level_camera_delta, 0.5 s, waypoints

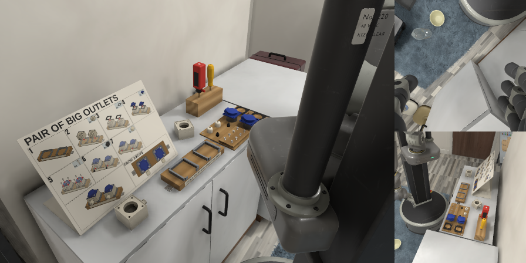R 529 541 804, 0 100 0, -100 0 -1, 134, tips 0 -80 176, 30 77 178, 0 77 178, -30 77 178. Base. Camera 674, 0 58 81, 100 1 0

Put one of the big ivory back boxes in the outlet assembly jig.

R358438534500569499471t500513500i500485500m500485500r500485500 B500500500
